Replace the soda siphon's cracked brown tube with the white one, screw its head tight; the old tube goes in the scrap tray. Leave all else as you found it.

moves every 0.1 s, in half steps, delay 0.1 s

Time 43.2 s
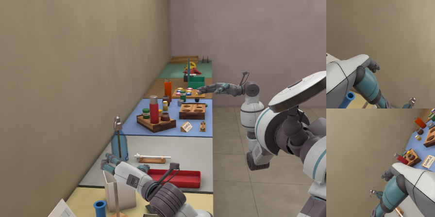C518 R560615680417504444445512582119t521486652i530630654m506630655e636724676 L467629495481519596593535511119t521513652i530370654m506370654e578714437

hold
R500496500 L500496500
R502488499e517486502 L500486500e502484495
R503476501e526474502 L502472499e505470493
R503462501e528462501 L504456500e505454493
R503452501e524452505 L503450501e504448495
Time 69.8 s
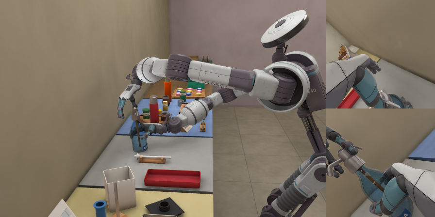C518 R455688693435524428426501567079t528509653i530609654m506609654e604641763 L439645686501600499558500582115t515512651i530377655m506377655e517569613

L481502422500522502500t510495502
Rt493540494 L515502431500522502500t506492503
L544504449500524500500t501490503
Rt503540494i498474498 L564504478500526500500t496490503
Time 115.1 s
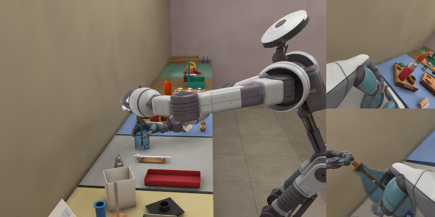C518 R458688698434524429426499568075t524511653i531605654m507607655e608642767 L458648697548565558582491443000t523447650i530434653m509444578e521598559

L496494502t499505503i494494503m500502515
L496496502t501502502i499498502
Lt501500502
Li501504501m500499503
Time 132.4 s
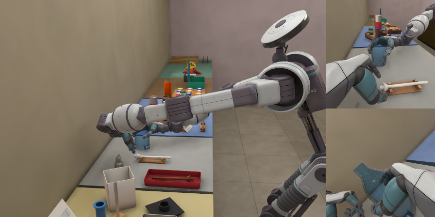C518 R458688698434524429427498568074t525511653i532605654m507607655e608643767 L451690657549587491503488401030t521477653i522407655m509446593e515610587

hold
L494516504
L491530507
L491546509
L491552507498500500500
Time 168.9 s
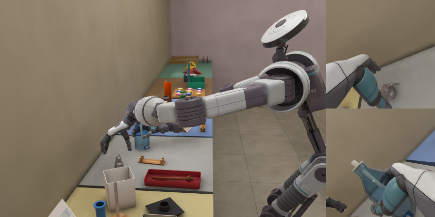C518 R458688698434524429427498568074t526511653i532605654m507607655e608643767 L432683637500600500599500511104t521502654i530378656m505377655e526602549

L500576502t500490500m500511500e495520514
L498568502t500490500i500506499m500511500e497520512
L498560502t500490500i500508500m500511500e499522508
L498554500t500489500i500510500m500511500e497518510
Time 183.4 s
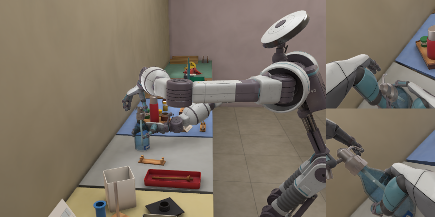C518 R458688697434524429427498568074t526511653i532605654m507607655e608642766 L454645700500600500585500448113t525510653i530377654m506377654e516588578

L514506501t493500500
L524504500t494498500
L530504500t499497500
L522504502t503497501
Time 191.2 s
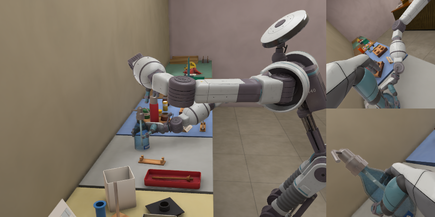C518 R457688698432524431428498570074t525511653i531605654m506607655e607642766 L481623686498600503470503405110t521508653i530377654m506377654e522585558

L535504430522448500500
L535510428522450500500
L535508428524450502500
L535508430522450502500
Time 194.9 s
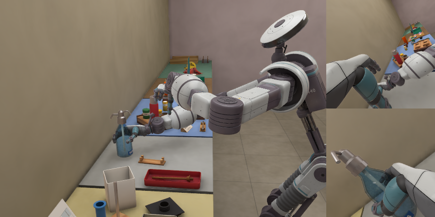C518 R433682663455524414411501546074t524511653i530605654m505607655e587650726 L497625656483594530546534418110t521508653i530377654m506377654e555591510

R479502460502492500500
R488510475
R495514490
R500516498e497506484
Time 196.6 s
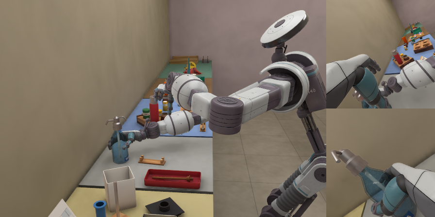C518 R430687656459525412409500542074t525511653i530605654m505607654e585652712 L497625656483594530546534418110t521508653i530377654m506377654e555591510

R500506502
R500506502
hold
R500506502
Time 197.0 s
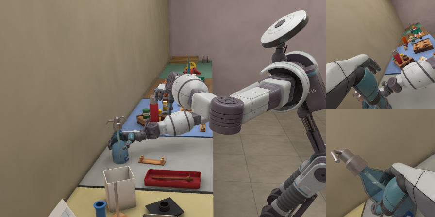C518 R430687656459525412409499542074t525511653i531605654m506607655e585653711 L497625656483594530546534418110t521508653i530377654m506377654e555591510

hold
hold
R498508500498500498500t502520499i499487500m499494499
R498506500t499500500i500499500m500499500
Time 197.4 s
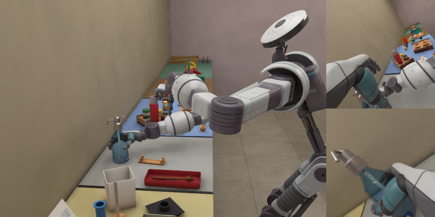C518 R430688656459525412409499542074t525511653i531605654m506607655e585653711 L497625656483594530546534418110t521508653i530377654m506377654e555591510

Rt500499500i500501500m500501500
hold
Rt501501500m500501500
Rt500501500i500501500m500501500
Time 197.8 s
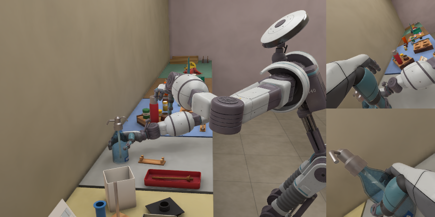C518 R430688656459524412409500542079t526508653i531607654m506608655e585653710 L497625656483594530546534418110t521508653i530377654m506377654e555591510

Rt499497500i500505500m500505500
Rt497492501i499509501m500510500
Rt496488500i498512500m500511499
R500498502t496489500i499510500m500510500e497494508
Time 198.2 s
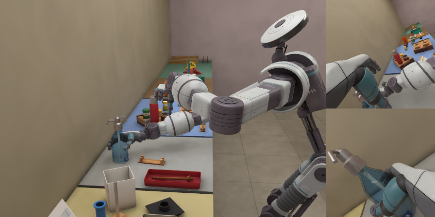C518 R430688656459524412409500542092t524502653i531614655m506616655e585653710 L497625656483594530546534418110t521508653i530377654m506377654e555591510

R503494508t498491500i500508500m500510500e501494520
R507490519t499492499i500504501m500510500e505498536
R515486537t500493499i500507499 L500500500
R524478552
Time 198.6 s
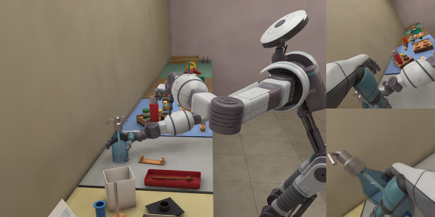C518 R431687658459524412409500542116t521490653i530625655m506628654e586653717 L497625656483594530546535418110t521508653i530377654m506377654e555592510

R529472566
R533472567
R533474569
R531472568500498500500
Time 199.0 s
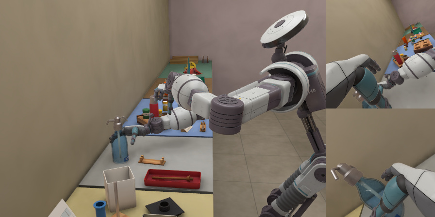C518 R437682671459524412410500543119t521486652i530629653m506630654e592651737 L497625656483594530546535418110t521508653i530377654m506377654e555592510

R528476562
R524480552
R516484535
R511490521
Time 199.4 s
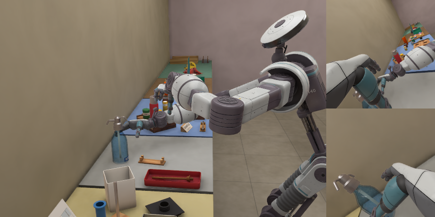C518 R442678683459524412409500542119t521486652i530629653m506630654e597648748 L497625656483594530546535418110t521508653i530377654m506377654e555592510

hold
R502500502
hold
hold
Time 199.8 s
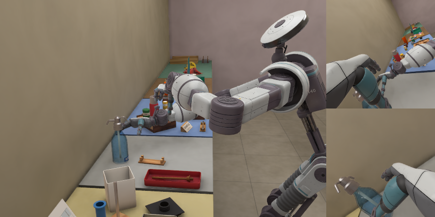C518 R443677685459524412409501542119t521486652i530629653m506630654e597648749 L497625656483594530546534418110t521508653i530377654m506377654e555592510

hold
hold
hold
hold
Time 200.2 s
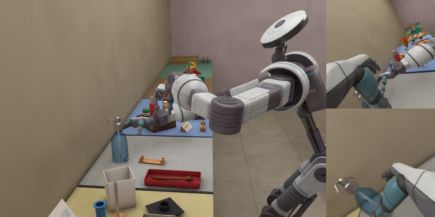C518 R443677685459524412409501542119t521486652i530629653m506630654e597648749 L497625656483594530546534418110t521508653i530377654m506377654e555592510

hold
hold
hold
hold
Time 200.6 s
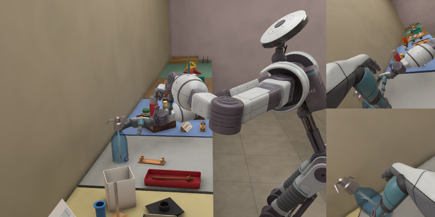C518 R443677685459524412409501542119t521486652i530629653m506630654e597648749 L497625656483594530546534418110t521508653i530377654m506377654e555592510

done
